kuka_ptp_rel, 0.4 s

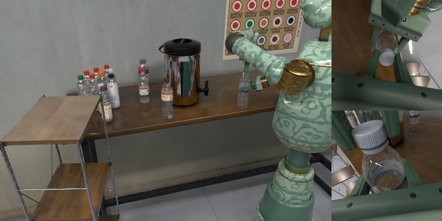R joints 30 46 -68 133 1 -66 -95, 420 -91 1184, 86 40 -32, 42 -91 0, 56. L joints 106 -7 -101 76 -101 98 -98, 401 -100 1269, 0 0 -100, -54 84 0, 29. Torso joints 553. Base. Camera -331 1273 1839, 63 -62 -47, -71 -70 -3

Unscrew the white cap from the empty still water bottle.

R: PTP_REL {A1 0.13, A2 0.03, A3 0.00, A4 -0.05, A5 0.32, A6 -0.02, A7 -0.17}
R: GRIP(53.8)
L: PTP_REL {A1 -0.62, A2 0.03, A3 1.00, A4 -0.24, A5 -1.40, A6 1.27, A7 32.82}
L: GRIP(19.7)
